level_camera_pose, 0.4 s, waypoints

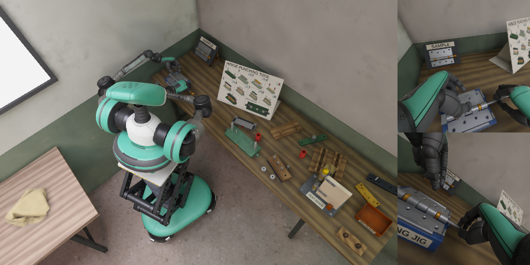R -239 1354 1224, 35 88 34, 69 -48 54, 3, tips 14 37 124, 23 54 126, 6 56 125, -10 43 56, -22 42 51. L -298 1292 1324, 37 83 -42, -75 0 -66, 17, tips 15 -25 124, 15 -69 125, 6 -44 74, -10 -40 66, -22 -39 59. Base. Camera 1402, -10 84 54, 99 11 0
R440838556535588534569452554003t500500500i500500500m500500500r500500500l500500500 L425823581537583458425500434017t500500500i500500500m500500500r500500500l500500500 B500500500

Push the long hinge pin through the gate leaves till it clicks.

R437839560534587534569452554000t505518493i498490496m500493497 L425823581537583458425500434016l500500499
